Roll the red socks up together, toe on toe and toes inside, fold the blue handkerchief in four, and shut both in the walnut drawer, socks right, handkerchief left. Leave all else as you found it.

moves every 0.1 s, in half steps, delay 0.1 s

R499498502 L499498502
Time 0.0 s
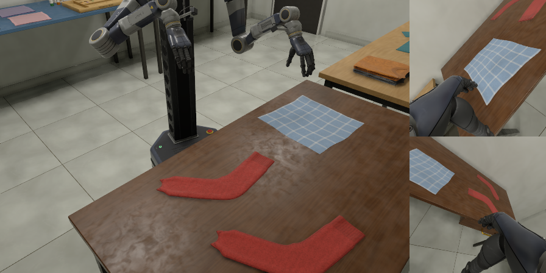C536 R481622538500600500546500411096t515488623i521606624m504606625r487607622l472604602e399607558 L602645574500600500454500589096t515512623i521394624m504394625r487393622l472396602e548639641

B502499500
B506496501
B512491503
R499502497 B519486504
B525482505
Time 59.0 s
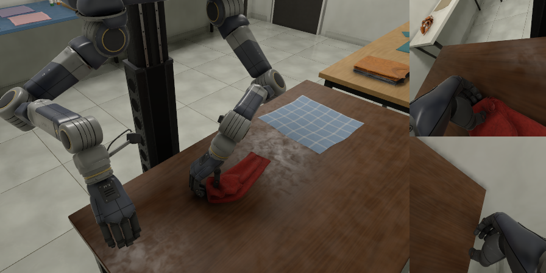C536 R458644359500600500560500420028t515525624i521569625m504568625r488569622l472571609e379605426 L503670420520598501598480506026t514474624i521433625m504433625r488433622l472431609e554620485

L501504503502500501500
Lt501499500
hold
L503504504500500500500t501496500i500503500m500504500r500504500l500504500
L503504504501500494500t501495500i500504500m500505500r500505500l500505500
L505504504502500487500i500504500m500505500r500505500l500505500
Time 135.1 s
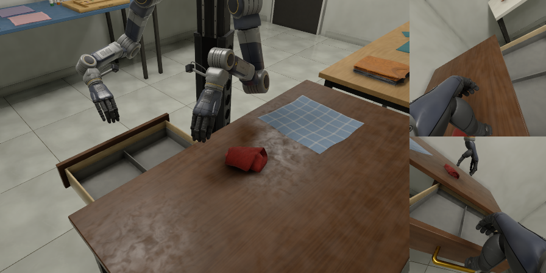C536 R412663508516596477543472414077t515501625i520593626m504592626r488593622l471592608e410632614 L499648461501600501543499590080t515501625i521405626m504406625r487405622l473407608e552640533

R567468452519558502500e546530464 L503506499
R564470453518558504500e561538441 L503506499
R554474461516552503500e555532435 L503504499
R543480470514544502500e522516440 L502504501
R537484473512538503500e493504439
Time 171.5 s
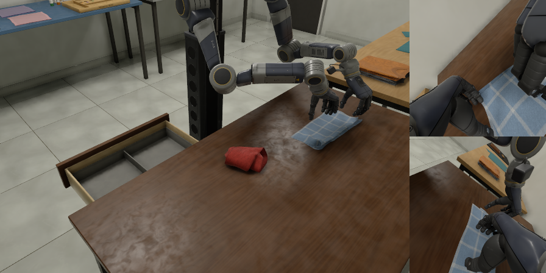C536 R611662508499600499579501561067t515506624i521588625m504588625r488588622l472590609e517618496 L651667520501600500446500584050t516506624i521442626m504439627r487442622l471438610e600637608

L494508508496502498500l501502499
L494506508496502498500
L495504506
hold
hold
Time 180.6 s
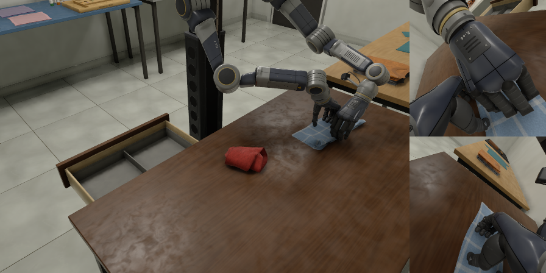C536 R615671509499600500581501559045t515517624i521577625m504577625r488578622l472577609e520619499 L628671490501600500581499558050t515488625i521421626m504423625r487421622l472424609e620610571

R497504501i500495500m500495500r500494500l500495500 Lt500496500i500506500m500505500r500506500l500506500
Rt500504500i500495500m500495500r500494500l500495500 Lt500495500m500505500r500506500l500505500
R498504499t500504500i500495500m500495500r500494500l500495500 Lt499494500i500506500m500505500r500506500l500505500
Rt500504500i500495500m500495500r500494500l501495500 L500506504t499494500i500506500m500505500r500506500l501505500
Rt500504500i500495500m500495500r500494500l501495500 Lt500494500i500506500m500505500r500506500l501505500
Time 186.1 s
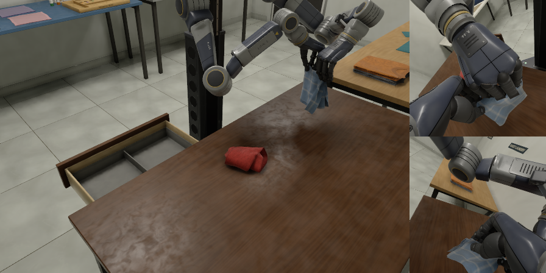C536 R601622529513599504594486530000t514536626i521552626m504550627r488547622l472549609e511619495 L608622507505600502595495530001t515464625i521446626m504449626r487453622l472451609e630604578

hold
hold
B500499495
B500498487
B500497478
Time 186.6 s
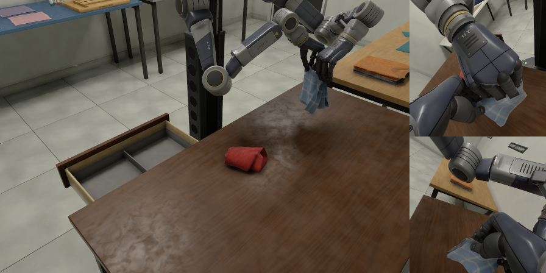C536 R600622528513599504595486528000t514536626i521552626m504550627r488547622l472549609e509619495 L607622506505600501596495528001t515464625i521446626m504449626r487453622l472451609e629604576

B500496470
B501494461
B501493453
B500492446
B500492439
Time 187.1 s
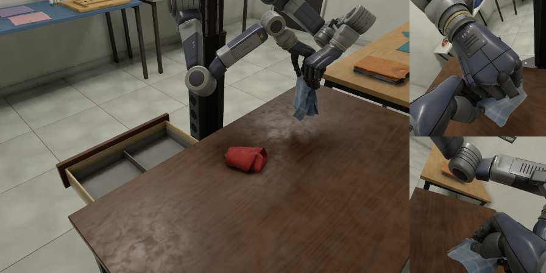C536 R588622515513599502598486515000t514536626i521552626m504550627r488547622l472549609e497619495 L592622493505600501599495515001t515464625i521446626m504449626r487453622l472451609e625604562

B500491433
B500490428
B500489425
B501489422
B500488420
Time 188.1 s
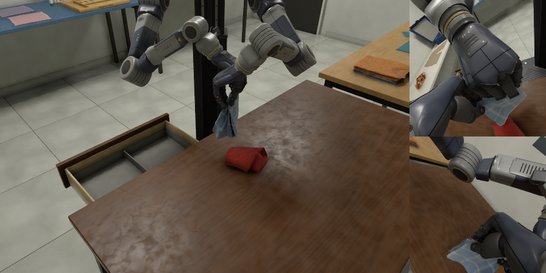C536 R524622484513599494590486460000t514536626i521552626m504550627r488547622l472549609e437619516 L515622463505600498591495459001t515464625i521446626m504449626r487453622l472451609e582604505

B501490429
B501491434
B500492440
B500492447
B500493454
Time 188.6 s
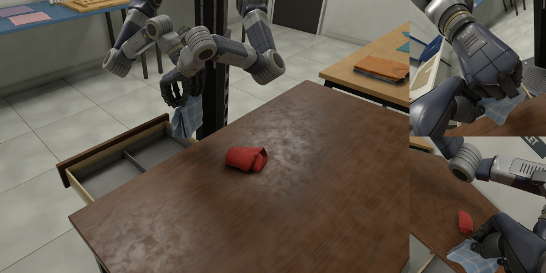C536 R493622483511599491577486438000t514536626i521551626m504550627r488547622l472549609e416619537 L478622465504600497578495437001t515464625i521446626m504449626r487453622l472451609e552604488

B500495462
B500496470
B501497479
B501498488
hold
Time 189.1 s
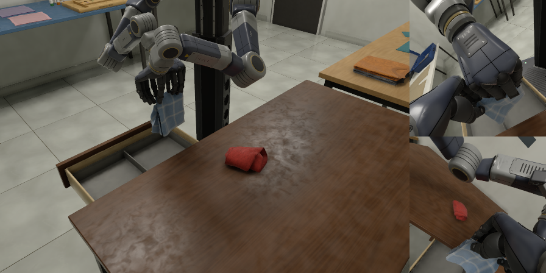C536 R478622485510599490570486430000t514536626i521551626m504550627r488547622l472549609e407619549 L462622469504600496570495429001t515463625i521446626m504449626r487453622l472451609e536604483

hold
L503498504
hold
hold
hold
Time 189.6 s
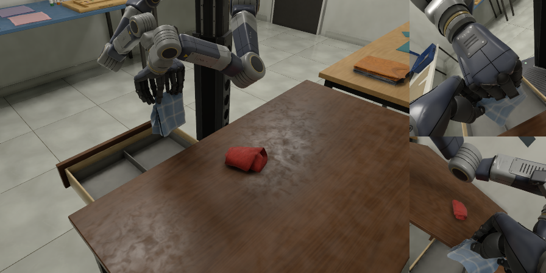C536 R478622485509599490569486429000t514536626i521551626m504550627r488547622l472549609e407619550 L462622469504600496570495429001t515463625i521446626m504449626r487453622l472451609e535604482

hold
hold
hold
hold
hold
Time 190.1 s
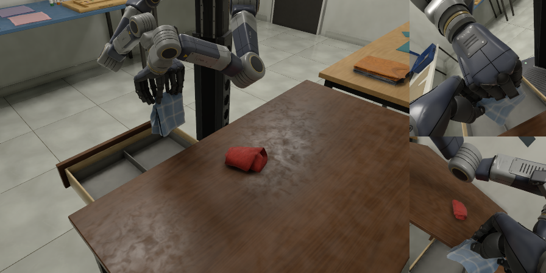C536 R478622485509599490569486429000t514536626i521551626m504550627r488547622l472549609e407619550 L462622469504600496570495429001t515463625i521446626m504449626r487453622l472451609e535604482

hold
hold
hold
R501518503498500499500 L501518503497500496500
R501540503495500496500 L498540504494500495500
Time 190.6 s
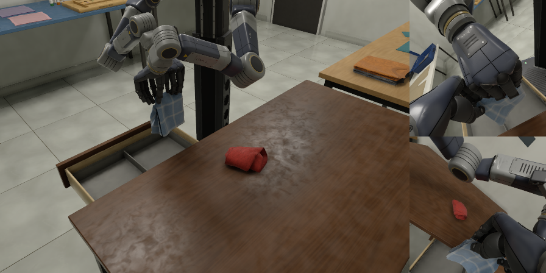C536 R478622485510599490569486429000t514536626i521551626m504550627r488547622l472549609e407619550 L462622469504600496570495429001t515464625i521446626m504449626r487453622l472451609e535604482

R498570504493502492500 L497568505489502490500
R498592504489502490500 L498590504484502486500
R502602501486500487500 L502602501483500485500
R505602498486500487500 L505602498484500486500e503524517
R510598494486502487500 L510596494488500488500e504520515
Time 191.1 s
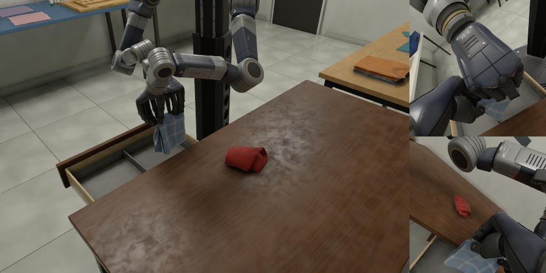C536 R478645485519596481567474431000t514536626i521552626m504550627r488547622l472549609e412633568 L462645469515598485568478430001t515463625i521446626m504449626r487453622l472451609e535610486

R511592490485500489500 L512590488489500490500e504520515
R511584490491500491500 L511584490492500494500
R508576493495500496500 L508576493
R500564500e507504514 L502564501498500499500
R490552511e508504519 L492550512
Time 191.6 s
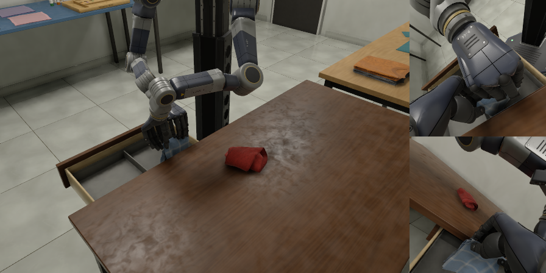C536 R481670482526593473564463433000t514536626i521552626m504550627r488547622l472549609e422640583 L465670466522595478566469432001t515463625i521446626m504449626r487453622l472451609e536617492

R474534527501500503500e526510539 L476532528
R462520544503500504500e550514557 L460516543
R456514550505500504500 L455514549499502502500
R455518547506500507500 L455520549501502503500
R459528545509500509500 L458530547503500504500
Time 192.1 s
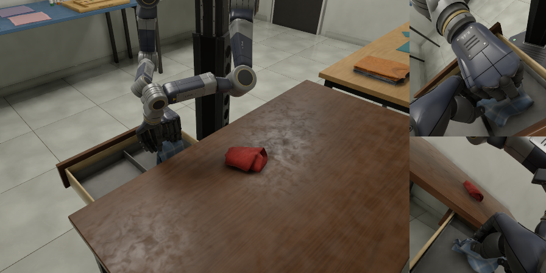C536 R472676491524594475565466432000t514536626i521552626m504550627r488547622l472549609e434642594 L456676475521595478566469431001t515463625i521446626m504449626r487453622l472451609e531619494

R462538544511500510500 L462538542505500504500
R462544542513500510500 L464542538506500507500
R467546537513500510500 L468544536506500507500
R472546531510498511500 L472544531506500507500
R476546526510500511500 L476546526506500507500
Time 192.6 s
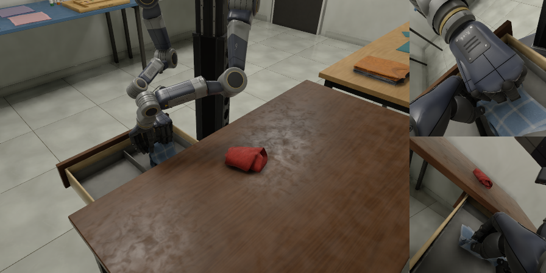C536 R462688502514598485568479430000t514536626i521551626m504550627r488547622l472549609e455641599 L445689487516597483567476430001t515463625i521446626m504449626r487453622l472451609e523623499

R480546524513500510500 L480546524506500507500
R483544523511500510500 L481544522505500504500
R485534517507500508500 L485534517503500504500
R490522513506500507500 L490522511503500504500
R495510506 L495510506
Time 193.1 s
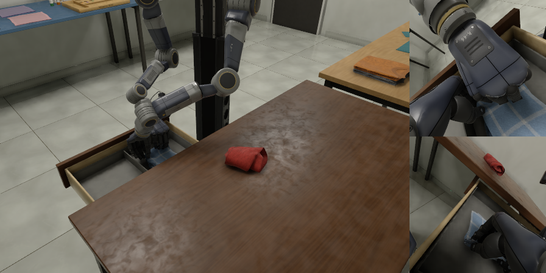C536 R457699507507600493569490428000t514536626i521551626m504550627r488547622l472549609e455641600 L440699491513598487568482429001t515463625i521446626m504449626r487453622l472451609e518625503

hold
L502498501
hold
hold
R501500503
L502498501
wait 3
R500496500t502515495i499492497m500495497r499502500l500501500 L502498501t501487496i499508497m500502498r500498500l500499500
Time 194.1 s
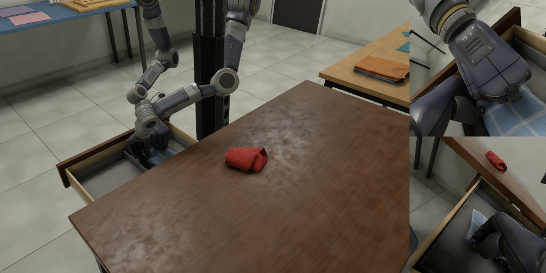C536 R456699507506600493569491428000t514536626i521551626m504550627r488547622l472549609e455641600 L440699492512598487568482429001t515463625i521446626m504449626r487453622l472451609e518625503

R500494500t501506497i500502500m500503498r499507500l499507501 L503494499t500496498i500500499m500495499r499490501l499493501
R501484503t501496498i500510500m500509498r499519502l499516501 L503484499t500507499i500491499m500486500r500486500l499483501e507494490
R501474503t501492499i500513500m501514499r500513500l500517500 L504472497t500511499i500487499m501489499r500485500l500482500e510492487
R501458503t500489500i500515500m501513500r501507499 L507456494501500503500t500512500i500487499m500488500r501491499l501488499
R498442504t500494500i500507499m500507500r501504499l501505499e505498498 L513442491505500504500t500506500i500493500m500494500r500492500l501494499
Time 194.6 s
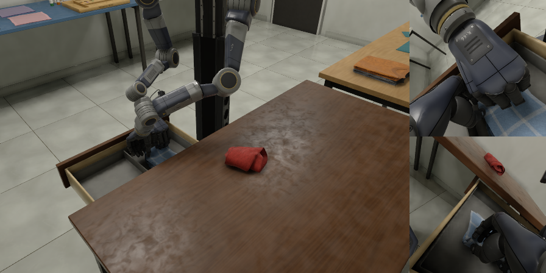C536 R456695507506600493569491428014t515532624i521562626m504561625r487562622l471565610e456641600 L441695491512598487568483429018t515470624i521436625m504438625r487438622l471434610e520624501

R497426507t500498500i500501499e505498498 L518424486509500509500i500498500
R493416510e498500499 L523412480512498512500i500501500r500497500
R487422518499502497500 L534412474514490513500
R477436525497504496500 L549420472513480510500
R468460536492506494500 L567434470507466508500
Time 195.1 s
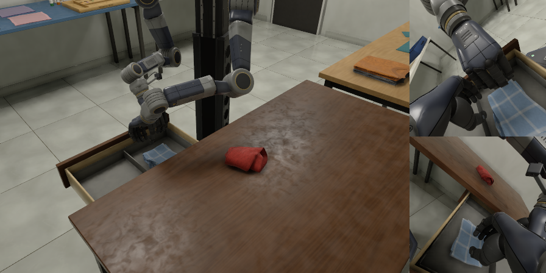C536 R454675510507599492568490427022t515528624i521565625m504565625r488566622l472568609e458640600 L447674485502600497573496431026t515474624i521433625m504433625r488432622l472430609e530624499

R461482546489508490500 L582446468503452504500
R456496550489508490500 L588454469502444501500
R454502551489510490500 L592458468501440498500e563528559
R451504552487510490500 L593460467501440498500
R451502552487510490500e525490479 L591460466501440498500
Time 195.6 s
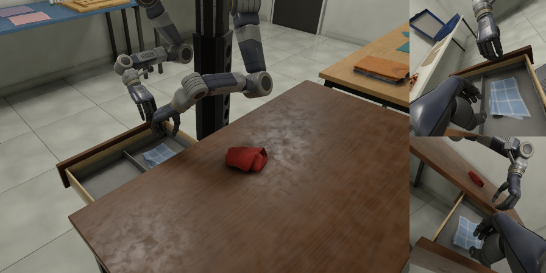C536 R443672522514597481560476424022t515528624i521565625m504565625r488566622l472568609e471636600 L470660476500600500596500473026t515474624i521433625m504433625r488432622l472430609e549632511

R452502550487510490500 L591460466500440500500
R455504549487510490500 L591460466500440500500
R456510546487510490500 L593464467501440498500
R461520537487510490500 L593470467501440498500
R471540519488508492500 L593484467501438498500
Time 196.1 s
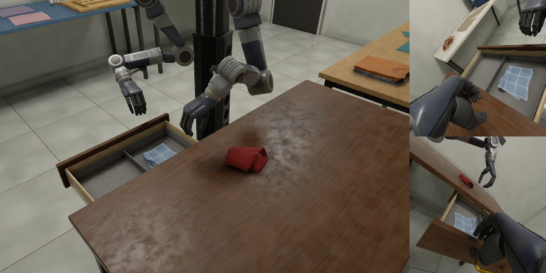C536 R431673534521592467550461423022t515528624i521565625m504565625r488566622l472568609e475635595 L495650467499600500595501530026t515474624i521433625m504433625r488432622l472430609e554637527

R482556505488504492500 L594496465501438498500
R492568494486504491500 L596504466501438498500
R493572488486504491500 L596506466499438497500
R494572488486504491500 L591508466498440499500e494506522
R496566489487504494500 L583506469498446499500
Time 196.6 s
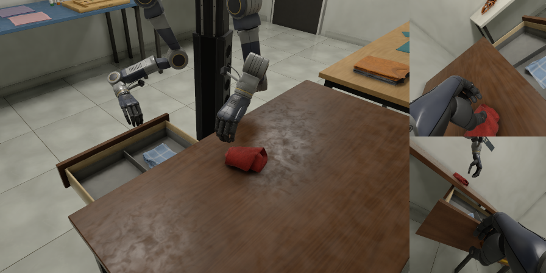C536 R427692533527584453542446427022t515528624i521565625m504565625r488566622l472568609e466638593 L524650456499600500558500581026t515474624i521433625m504433625r488432622l472430609e551641538

R497550492491504496500 L564504477501458498500
R497532496495502497500 L542502487501472498500
R498514499 L520502494
hold
L499498502498500499500
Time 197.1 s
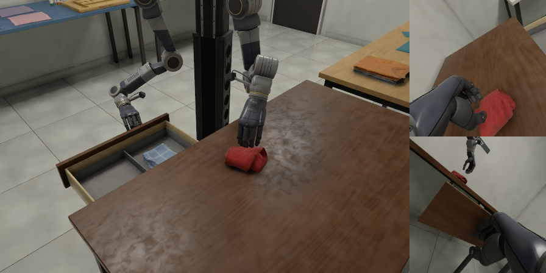C536 R426699531528581449539441429022t515528624i521565625m504565625r488566622l472568609e462640593 L534651452500600500539500592026t515474624i521433625m504433625r488432622l472430609e551641539

R501500503 L499498502
L499498502500500500500
hold
L499500502t500505500i500495500m500495500r500495500l500495500
L499506502500498500500t500513500i500487500m500487500r500486500l501487500
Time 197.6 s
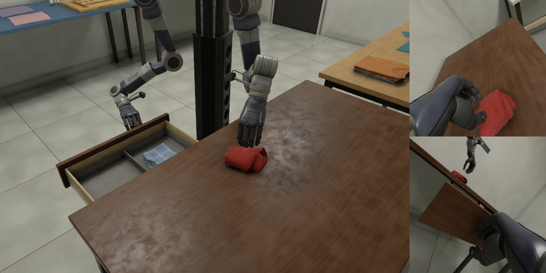C536 R426700531528581449539441429022t515528624i521565625m504565625r488566622l472568609e462640593 L534651452500600500538500592028t515475624i521432625m504432625r488431622l472429609e551641539

L496512503500496500500t500521500i500479500m500479500r500479500l500482500
L495518502500494500500t500525500i500475500m500475500r500480501l500480498
L493522501500492500500t500523500i500478500m500478501r500479500l500481494
L493526501500492500500t500516500i500486500m500482500r500481499l501488495
L495528502500492500500t500510498r500487499l500490495
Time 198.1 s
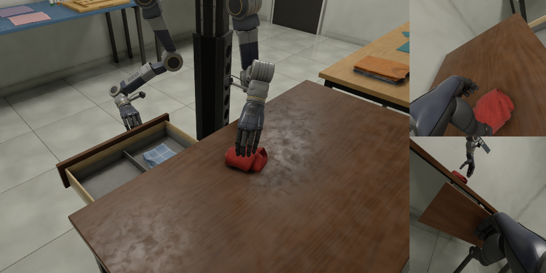C536 R426699531528581449539442429022t515528624i521565625m504565625r488566622l472568609e462640593 L532655452500600500533500594090t515505625i521400626m504401626r487403623l472403606e549642541

L497534501i500496499l500495498
L499540502498498499500
L499542502l500499500
L499542502t500501500
L501534503
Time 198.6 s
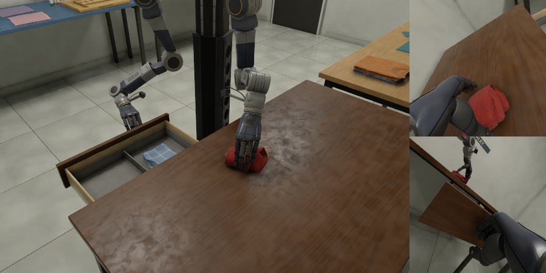C536 R426699531528581449539441429022t515528624i521565625m504565625r488566622l472568609e462640593 L532666452500600500531500595096t515512623i521395624m504394626r487393622l472396603e543643547

L501524503
L499512502
hold
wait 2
Lt500491502i500504501m500504500r500504500l500503502
Lt500484502i500512501m500512500r500512500l500509505
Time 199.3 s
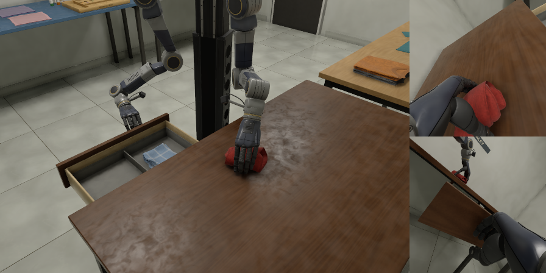C536 R426699531528581449539441429022t515528624i521565625m504565625r488566622l472568609e462640593 L532670452500600500530500595096t515512623i521395624m504394626r487393622l472396602e541643549

Lt500485501i500511501r500512500
Lt500489500i500508499m500511500r500511500l501509504
Lt500491499i500508499m500511500r500512500l501510503
Lt500489500i500510500m500512500r500512500l500510502
Lt500487500i500511500m500512500r500512500l500513501
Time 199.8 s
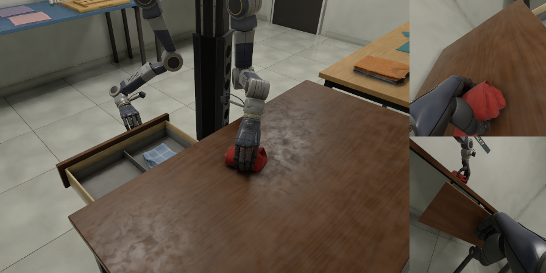C536 R426699531528581449539441429022t515528624i521565625m504565625r488566622l472568609e462640593 L532670452500600500530500595065t515492624i521412625m504412626r487412622l473411609e541643549

Lt500488500i500512500m500512500r500512500l500513500
Lt500491500i500511500m500512500r500512500l500512500
Lt500491500i500512500m500513500r500512500l500512500
Lt500491500i500511500m500508500r500506500l500505500
Lt500496500i500506500m500506500r500506500l500505500
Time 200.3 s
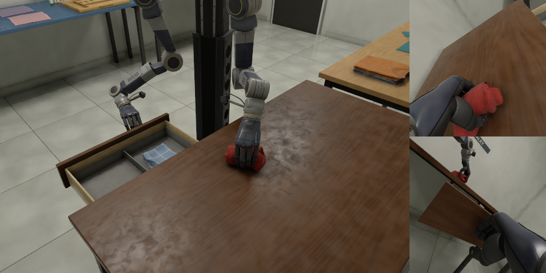C536 R426699531528581449539441429022t515528624i521565625m504565625r488566622l472568609e462640593 L532670452500600500531500595030t515476625i521431626m504432626r487431622l473431609e541643549

Lt500495500i500505500m500504500
Lt500496499i500503499m500503499r500508500l500507500
Lt501491498i500506499m500504499r500507500l500507500
Lt501487496i500508498m500505498r500506500l500506500
hold
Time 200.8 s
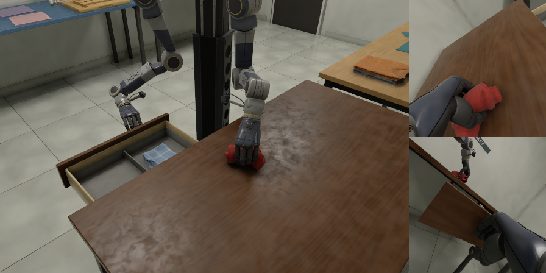C536 R426699531528581449539441429022t515528624i521565625m504565625r488566622l472568609e462640593 L532670452500600500531500595019t515470624i521437625m504436625r487440622l472439609e541643549

Lt500491498
Lt500494499i499504499
Lt500495499i499503499m500501500r500502499
Lt500496499l500501500
Lt500497500i500502500
Lt500498500r500502500
Lt500498500i500502500
Ll500501500
hold
L502494501t500498499
L501480503
L496464503t500498500
